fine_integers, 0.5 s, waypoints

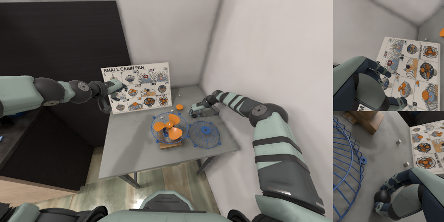R 613 -178 12, 0 0 -100, 14 99 0, 21, tips 13 21 104, 20 54 105, 5 55 105, -8 35 48. L 542 225 252, 41 1 -91, -79 50 -35, 31, tips 13 -9 104, 13 -69 105, 5 -37 62, -8 -34 56. Base. Camera 133 2 600, 66 1 -75, 2 -100 0
61334,-17808,1225,2147,31326,-11,2104,1262,2082,10413,1975,5365,10535,482,5525,10509,-815,3491,4813,54159,22479,25200,-13740,23874,-2778,3068,1257,-939,10392,1288,-6850,10500,542,-3686,6209,-832,-3354,5556,0,0,0

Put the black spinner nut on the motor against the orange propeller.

59532,-17111,8518,155,30669,-83,629,1353,3087,10212,1896,4889,10413,539,5035,10322,-814,3596,4703,54162,22481,25197,-13743,23876,-2786,3096,1184,-876,10399,1285,-6855,10497,543,-3704,6190,-834,-3354,5567,0,0,0
